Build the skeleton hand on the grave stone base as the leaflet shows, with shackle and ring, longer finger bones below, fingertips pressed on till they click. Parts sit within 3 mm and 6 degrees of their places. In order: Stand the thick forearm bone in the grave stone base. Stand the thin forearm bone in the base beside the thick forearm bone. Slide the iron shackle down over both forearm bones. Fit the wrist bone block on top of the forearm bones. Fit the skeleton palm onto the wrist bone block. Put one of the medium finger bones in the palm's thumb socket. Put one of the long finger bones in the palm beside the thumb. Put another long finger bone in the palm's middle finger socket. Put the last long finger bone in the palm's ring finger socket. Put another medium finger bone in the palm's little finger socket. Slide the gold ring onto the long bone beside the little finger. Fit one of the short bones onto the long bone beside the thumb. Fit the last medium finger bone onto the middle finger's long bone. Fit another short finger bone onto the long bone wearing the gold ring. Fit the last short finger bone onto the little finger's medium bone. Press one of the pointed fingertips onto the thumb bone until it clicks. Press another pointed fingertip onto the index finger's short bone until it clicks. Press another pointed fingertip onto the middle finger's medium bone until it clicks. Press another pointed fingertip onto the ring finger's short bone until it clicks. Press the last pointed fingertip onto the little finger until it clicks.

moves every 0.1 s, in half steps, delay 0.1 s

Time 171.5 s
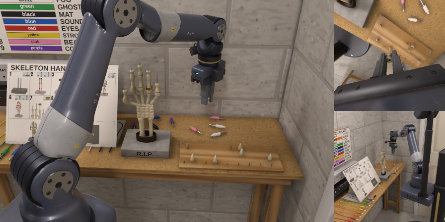C530 R531610466500600501570499572015e474529410

R418432521499478502500
R418432523499480502500
R415434524500482500500
R414436521500484500500
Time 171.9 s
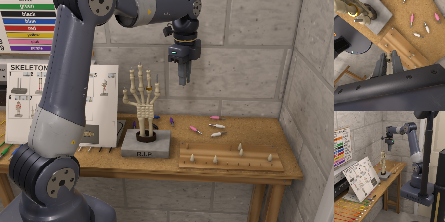C530 R513596471500600501557499582015e462523406

R418444521499486502500
R427454519499488502500
R447474515
R466492508
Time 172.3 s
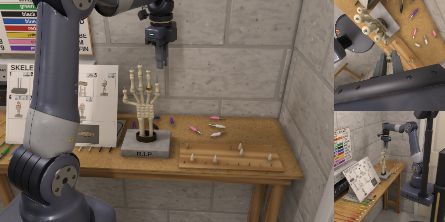C530 R496585476500600501549499587015e454520403

R484500503502498501500
hold
hold
R501498498
hold
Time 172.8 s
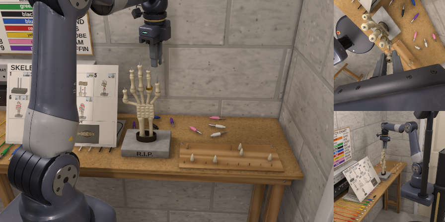C530 R493585477500600501548499588015e452519403

hold
R501500498
hold
hold
R501500498
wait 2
R501512498
R501524498
R501526498
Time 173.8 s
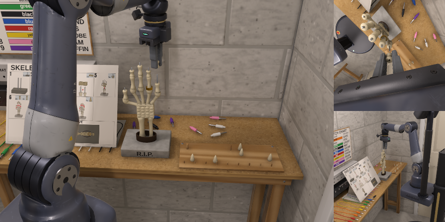C530 R494587476500600501548499588015e452519403

R501520498
R501514498
R501512498
R501510498
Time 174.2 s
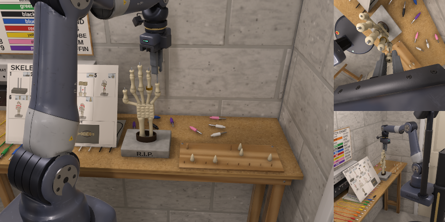C530 R494591476500600501548499587015e453519403

R500508500
R500504500
hold
R499500497
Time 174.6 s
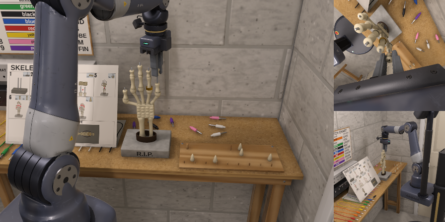C530 R494593476500600501548499587015e453520404

hold
R501500498
R501508498
R501520498
R501528498
R501528498
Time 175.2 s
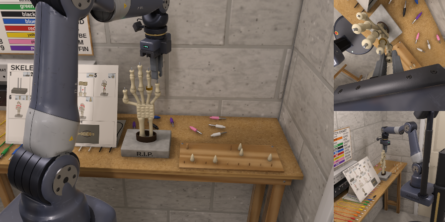C530 R494596476500600501548499587015e453520404

R501522498
R499514497
R500506500
hold
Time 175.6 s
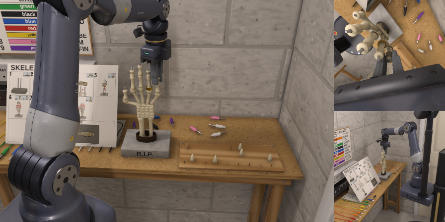C530 R494600476500600501548499587015e453520405

hold
hold
R499502497500502500510
hold
R500500500500500500500
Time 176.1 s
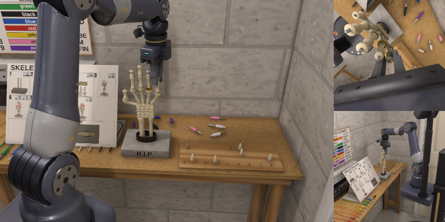C530 R494600476500600501549499587019e453520405

hold
R501492498
R501478498
R505468497
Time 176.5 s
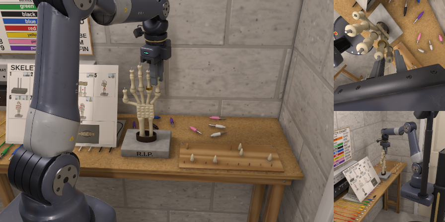C530 R494599476500600501549499587025e453520405

R512466495
R532478491
R557498484500504500500
R579520481500506500500
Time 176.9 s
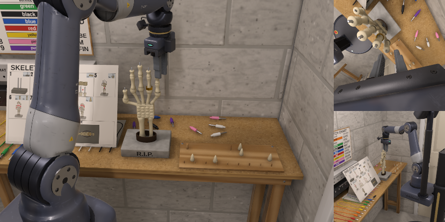C530 R499593475500600501549499587025e454520404

R591532478500506500500
R595540477500508500500
R596544475500510500500
R594546475498510499500
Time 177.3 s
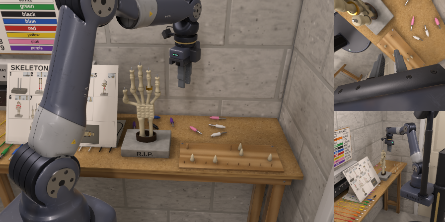C530 R518601471499600501554500584025e463523407

R593548477499510497500
R591550478501512498500
R591550478500512500500
R589552477500510500500
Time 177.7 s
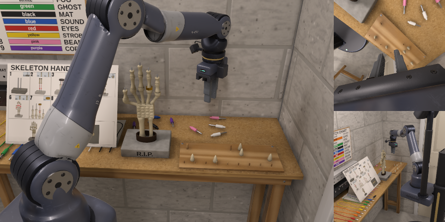C530 R538612466499600500561500579025e476531411

R589554477501510498500
R589554477501512498500
R586556479501512498500
R584560478500510500500
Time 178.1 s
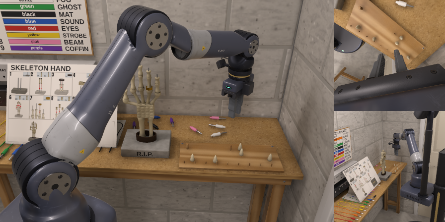C530 R558624461499600500567500574025e490541414

R584562478500510500500
R582564479501510498500
R579566481501510498500
R572568483501508498500
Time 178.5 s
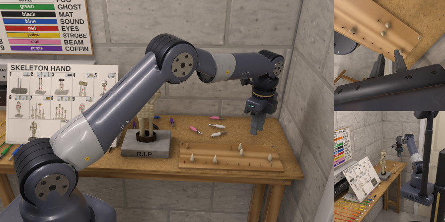C530 R576637457499600500573500569025e504557416

R559566487501506498500
R541556490501504498500
R523542494
R509524497
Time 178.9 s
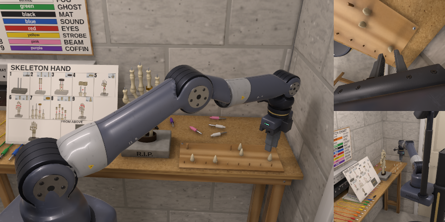C530 R588651454499600501575500566025e514577416

R501508498
hold
hold
hold
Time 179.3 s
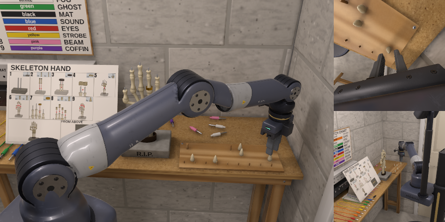C530 R589653454500600501575500566025e515580416

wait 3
R496496499
hold
R498498499
hold
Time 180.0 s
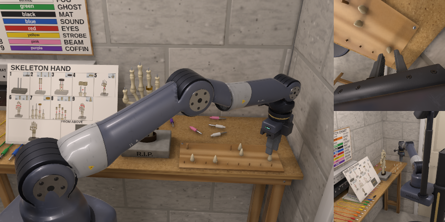C530 R588653454500600501575500566025e514579416

R498500499
R498510499
R496522501
R496532501
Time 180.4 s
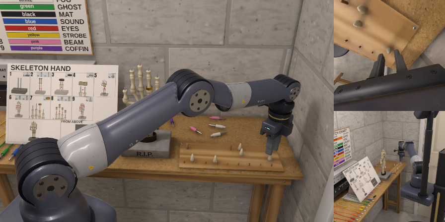C530 R588654454500600501575500566025e515580416

R498534499
R499528497
R499518497
R498508499
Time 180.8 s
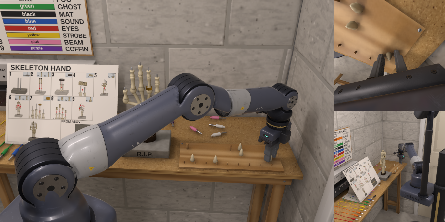C530 R588661454499600501575500566025e515583416

hold
hold
R498498499500500500475
hold
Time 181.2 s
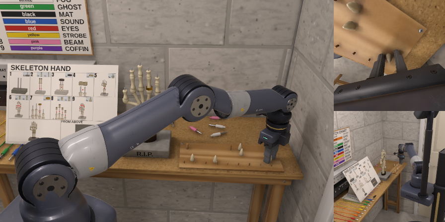C530 R588663454500600501575500566025e515583417

hold
hold
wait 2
R497492497
R495480494
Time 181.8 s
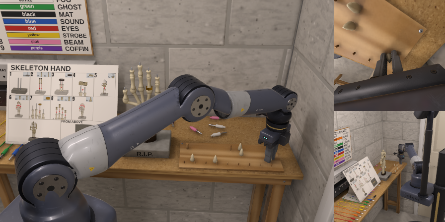C530 R588663454500600501575500566014e515583417

R483462493
R461446490500496500500
R438436489500492500500
R421430492500490500500
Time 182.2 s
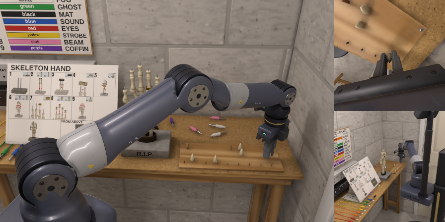C530 R584656453500600501575500566014e513573415

R413432496500490500500
R409432497500488500500
R409434497499486502500
R408434499497484501500
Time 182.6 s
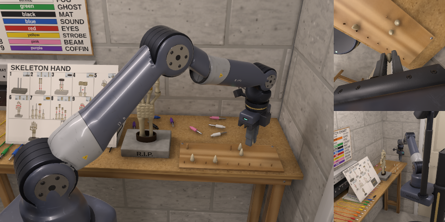C530 R567642452500600501569499572014e499550413

R406438500497484501500
R405440502499484502500
R406440504500482500500
R406440506500482500500
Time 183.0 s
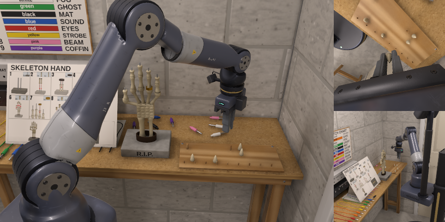C530 R549630452500600500561500579014e484534409

R403442508499482502500
R405444508499482502500
R405446508499482502500
R405446510499482502500
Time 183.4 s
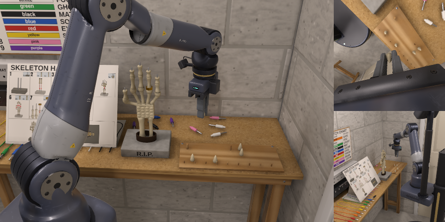C530 R526616454501600500549500587014e468524403

R404448512499482502500
R401448515500482500500
R402452518500484500500
R404454520499484502500
